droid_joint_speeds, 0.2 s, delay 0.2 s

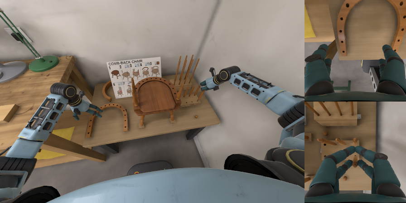R joints 55 67 -67 78 75 -52 99, 579 -453 180, 43 2 -90, 3 -100 0, 0, tips 19 -6 130, 19 7 131, -19 12 131, -19 -13 131. L joints 25 44 -24 94 49 -101 110, 474 332 160, 0 0 -100, 0 -100 0, 112, tips 19 66 131, 19 -66 131, -19 -66 131, -19 66 131. Torso joints 627. Base. Head -8 54. Camera 126 -11 717, 58 -8 -81, -14 -99 0

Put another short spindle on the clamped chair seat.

[0.21, 0.14, 0.14, 0.25, 0.03, -0.37, 0.07, 1.00, 0.000, 0.000, 0.000, 0.000, 0.000, 0.000, 0.000, 0.000, 0.000, 0.000, 0.000, 0.000, 0.00, 0.00, 0.00, 0.00, 0.00, 0.00, 0.00, 0.00, 0.000, 0.000, 0.000, 0.000, 0.000, 0.000, 0.000, 0.000, 0.000, 0.000, 0.000, 0.000, 0.000, 0.000, 0.000, 0.00, 0.00, 0.00]
